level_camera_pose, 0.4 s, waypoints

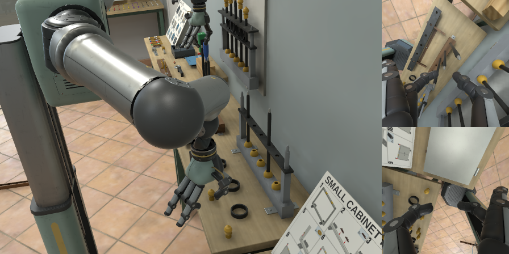R -8 619 727, 0 100 0, -84 0 -55, 44, tips 0 -32 129, 23 96 135, 0 30 131, -23 102 129. L 12 478 1683, 0 100 -1, 77 1 64, 28, tips 0 24 145, 23 -98 133, 0 -22 147, -23 -103 129. Base. Camera 1618, -4 48 88, 100 8 0
R498655432500600500416500445044t500500500i500500500m500500500r500500500 L503620671500600499577501564028t500500500i500500500m500500500r500500500 B500500500

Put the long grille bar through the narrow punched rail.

Ri500504496m500501500r500500501 L503618682500600500575501566028i500495495m500501500
